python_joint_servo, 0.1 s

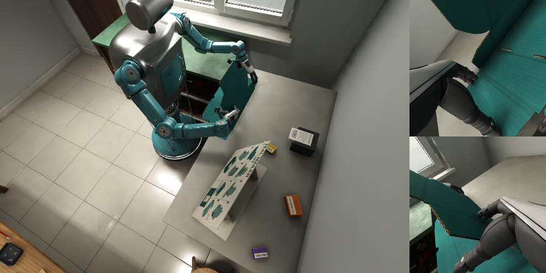R joints 48 16 -31 71 89 -80 8, 486 -26 883, -66 59 -47, 73 66 -18, 96, tips 15 -12 123, 21 106 124, 5 107 125. L joints 13 33 1 106 41 -69 -10, 496 339 795, 4 0 -100, -96 29 -4, 96, tips 15 12 123, 21 -105 124, 5 -104 126. Torso joints 271. Base. Camera 744 -709 1805, -27 44 -86, 90 44 -6
right.servo_j([0.837, 0.280, -0.539, 1.246, 1.554, -1.403, 0.137])
right.gripper.move(0.096)
right.move_thumb(0.015, -0.012, 0.123)
right.move_index(0.021, 0.106, 0.124)
right.move_middle(0.005, 0.107, 0.125)
left.servo_j([0.231, 0.577, 0.025, 1.846, 0.708, -1.210, -0.168])
left.gripper.move(0.096)
left.move_thumb(0.015, 0.012, 0.123)
left.move_index(0.021, -0.105, 0.124)
left.move_middle(0.005, -0.104, 0.126)
torso.move(0.271)
base.move(0.000, 0.000, 0.000)

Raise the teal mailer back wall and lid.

right.servo_j([0.904, 0.246, -0.594, 1.139, 1.517, -1.445, -0.070])
right.move_index(0.021, 0.105, 0.124)
right.move_middle(0.004, 0.105, 0.126)
left.servo_j([0.246, 0.571, 0.003, 1.804, 0.700, -1.222, -0.169])
left.move_thumb(0.015, 0.010, 0.124)
left.move_index(0.021, -0.106, 0.124)
left.move_middle(0.003, -0.109, 0.126)
